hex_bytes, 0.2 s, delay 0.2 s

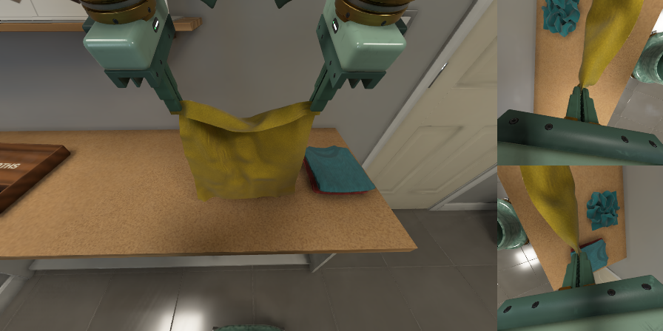R 115 123 268, -2 94 35, -1 -35 94, 2. L -124 122 268, 0 94 34, 2 34 -94, 2. Base. Head 0 46. Camera 1266, 0 72 70, 100 0 0

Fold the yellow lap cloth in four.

7CA8117DC800800800F737C87EC7DE800800800F88800800800800800
